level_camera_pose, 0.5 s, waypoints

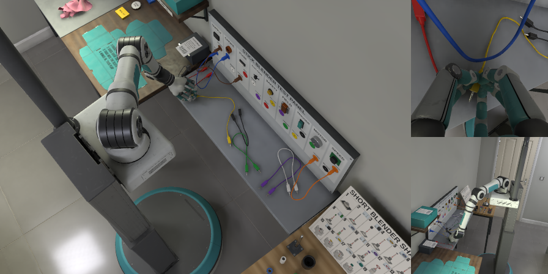R -174 1666 1083, 68 73 -9, -34 21 -91, 6, tips 0 -10 141, 6 -2 139, 6 8 140, -3 13 142, -11 -9 143. Base. Camera 1692, -6 89 45, 100 7 0
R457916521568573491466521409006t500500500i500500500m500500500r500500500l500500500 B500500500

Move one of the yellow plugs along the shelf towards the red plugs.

R457916521568573491466521409045t500480506i523493507m512516506r484514505l480499504
